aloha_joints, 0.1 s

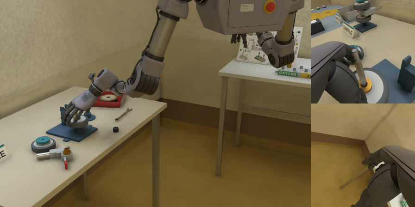R joints 15 17 115 15 -92 7, 522 -339 325, 0 0 -100, 100 0 0, 96, tips 15 -12 123, 26 105 124, 5 106 125, -16 106 122, -40 102 103. L joints -3 21 76 -25 -73 135, 386 568 94, 38 21 -90, 46 -89 -1, 96, tips 15 18 120, 27 -111 121, 5 -112 122, -17 -112 118, -40 -103 103. Torso joints 653. Base. Camera -1126 723 737, 88 -31 -37, -33 -94 0
[-0.052, 0.366, 1.319, -0.428, -1.280, 2.353, 1.00, 0.015, 0.018, 0.120, 0.027, -0.111, 0.121, 0.005, -0.112, 0.122, -0.017, -0.112, 0.118, -0.040, -0.103, 0.103, 0.260, 0.289, 2.006, 0.268, -1.605, 0.120, 1.00, 0.015, -0.012, 0.123, 0.026, 0.105, 0.124, 0.005, 0.106, 0.125, -0.016, 0.106, 0.122, -0.040, 0.102, 0.103, 0.653, 0.000, 0.000, 0.000]

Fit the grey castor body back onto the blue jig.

[-0.090, 0.402, 1.418, -0.379, -1.346, 2.321, 1.00, 0.015, 0.019, 0.119, 0.026, -0.112, 0.121, 0.005, -0.112, 0.122, -0.017, -0.112, 0.118, -0.040, -0.106, 0.101, 0.260, 0.289, 2.007, 0.267, -1.605, 0.120, 1.00, 0.015, -0.012, 0.123, 0.026, 0.105, 0.124, 0.005, 0.106, 0.125, -0.016, 0.106, 0.122, -0.040, 0.102, 0.103, 0.653, 0.000, 0.000, 0.000]
